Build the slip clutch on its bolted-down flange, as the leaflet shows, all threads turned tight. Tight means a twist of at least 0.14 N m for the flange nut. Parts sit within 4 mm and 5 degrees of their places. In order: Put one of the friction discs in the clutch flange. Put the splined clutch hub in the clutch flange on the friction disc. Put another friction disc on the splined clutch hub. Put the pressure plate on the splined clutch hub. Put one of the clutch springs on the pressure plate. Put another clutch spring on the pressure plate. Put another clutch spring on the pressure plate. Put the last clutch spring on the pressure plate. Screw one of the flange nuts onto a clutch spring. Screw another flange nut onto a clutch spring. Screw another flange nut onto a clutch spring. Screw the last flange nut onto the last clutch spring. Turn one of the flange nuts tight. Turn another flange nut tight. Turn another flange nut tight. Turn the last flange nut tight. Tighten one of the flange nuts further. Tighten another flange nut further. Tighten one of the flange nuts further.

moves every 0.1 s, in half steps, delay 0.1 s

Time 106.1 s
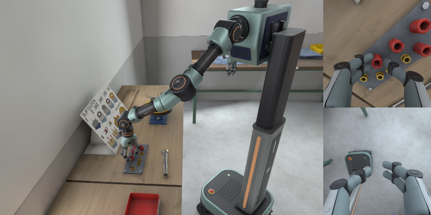C530 R623662656500600500574500567022t500480645i512519646m488519647e685624611 L447701475500600500577500563017t500519646i512485647m488485647e516603473

L501480498t500497498i500504498m500502499
L502462501t500491497i500508497m500505498
L504438513t500486495i500510496m500507497
L511424535t500489496i500508497m500506497
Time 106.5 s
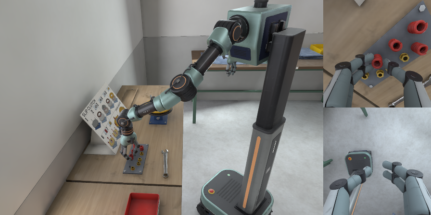C530 R623662656500600500574500567022t500480645i512519646m488519647e685624611 L447697475500600500577500564015t500518646i512486647m488487647e517600469

L518432565i500509497m500507497
L524450589t500489495i500511496m500508497
L524456602t500487495i500512496m500509497
L523458604
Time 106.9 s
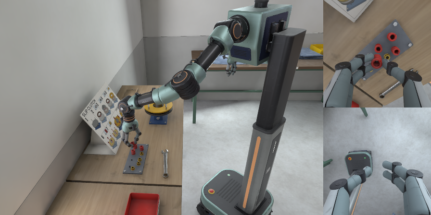C530 R623662656500600500574500567022t500480645i512519646m488519647e685624611 L450684487500600500577500563013t500517646i512485647m488487646e517593460

L525460605t500491497i500509497m500506498
L526462603
L525462600
L525462600
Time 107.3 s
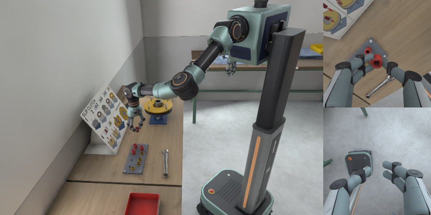C530 R623662656500600500574500567022t500480645i512519646m488519647e685624611 L455676509500600500577500564013t500517646i512486647m488487646e517597464

L526462603
L526462603
L524464602
L524468602
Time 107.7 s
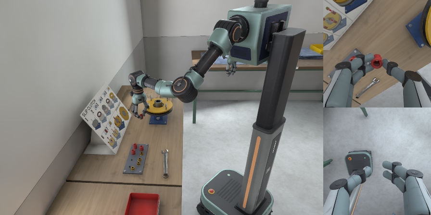C530 R623662656500600500574500567022t500480645i512519646m488519647e685624611 L459668531500600500577500563014t500517646i512486647m488487646e518607477

L527476606
L527482606
L525490600
L523494591
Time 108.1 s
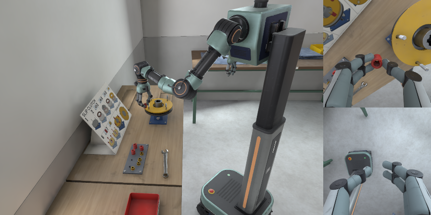C530 R623662656500600500574500567022t500480645i512519646m488519647e685624611 L464663554500600500577500564014t500517646i512486647m488487646e521616498

L518498565
L510500541
L504500518
L503500504
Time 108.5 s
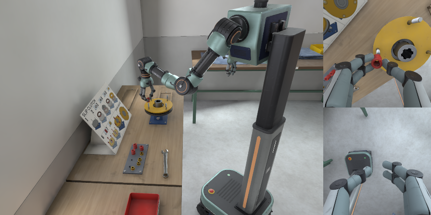C530 R623662656500600500574500567022t500480645i512519646m488519647e685624611 L468663569500600500577500563014t500517646i512486647m488487646e524619514

hold
hold
hold
hold
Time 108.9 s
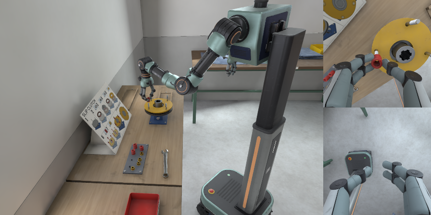C530 R623662656500600500574500567022t500480645i512519646m488519647e685624611 L468663570500600500577500563014t500517646i512486647m488487646e524619515

hold
L500498496
hold
hold
hold
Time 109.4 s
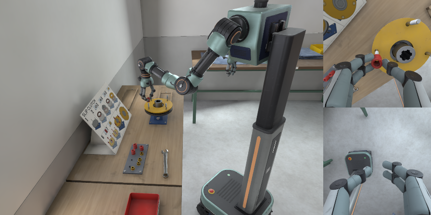C530 R623662656500600500574500567022t500480645i512519646m488519647e685624611 L468663569500600500577500563014t500517646i512486647m488487646e524619515

L500506500
L500514500
L500518500
L501522498
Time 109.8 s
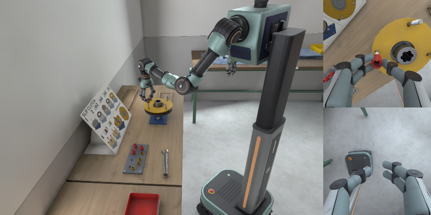C530 R623662656500600500574500567022t500480645i512519646m488519647e685624611 L467665570500600500577500563014t500517646i512486647m488487646e524619515

L503534499
L504546497
L501544498
L501532498
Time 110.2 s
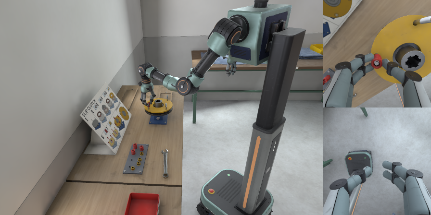C530 R623662656500600500574500567022t500480645i512519646m488519647e685624611 L467674570501600500577500563014t500517646i512486647m488487646e526620516

L501514498
hold
L501498498
hold
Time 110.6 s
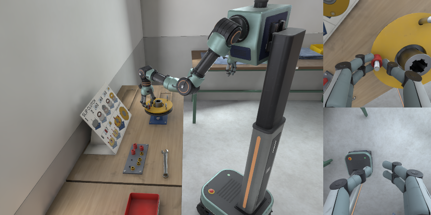C530 R623662656500600500574500567022t500480645i512519646m488519647e685624611 L467677570500600500577500563014t500517646i512486647m488487646e527621516

Lt500493497i500507497m500504498
Lt500498499i500503499m500501499
L503498499500502500500t500501500i500499500m500499500
Lt500502500i500498500m500498500
